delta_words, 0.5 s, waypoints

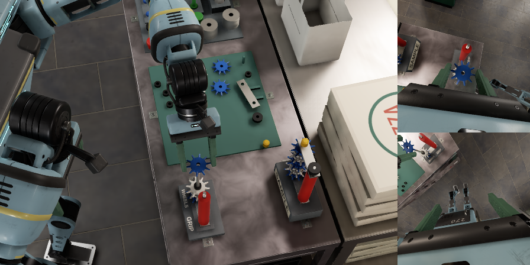R -232 931 461, 0 100 0, -21 0 -98, 110. L 4 1150 614, 11 84 -52, -98 0 -20, 57. Base. Camera 1334, 0 86 52, 100 0 0

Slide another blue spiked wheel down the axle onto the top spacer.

R right 0 L down 46 close 10 B500500500
